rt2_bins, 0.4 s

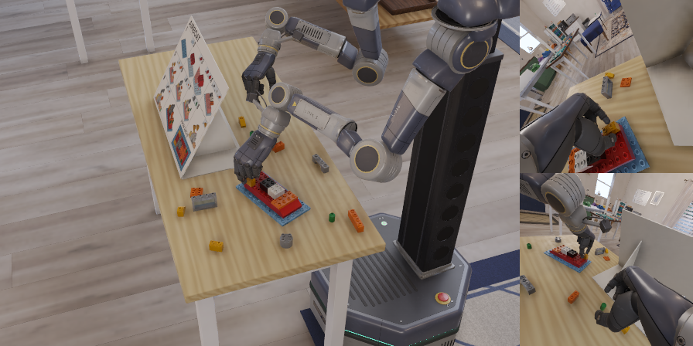R 337 -272 111, -1 38 -92, 89 42 17, 23, tips 15 20 124, 15 74 125, 6 44 74, -10 40 66, -21 39 59. L 471 -52 48, 1 -1 -100, -94 -34 -1, 11, tips 15 -27 124, 15 -63 125, 7 -45 63, -10 -43 56, -22 -42 51. Base. Camera 861 1092 1111, -26 -71 -66, -93 36 -2

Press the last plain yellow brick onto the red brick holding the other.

0 128 128 128 128 128 128 193 128 128 128 128 128 128 128 128 128 128 128 128 128 128 128 143 158 151 129 128 147 213 128 126 128 128 128 128 128 130 133 128 129 133 128 128 133 128 128 128
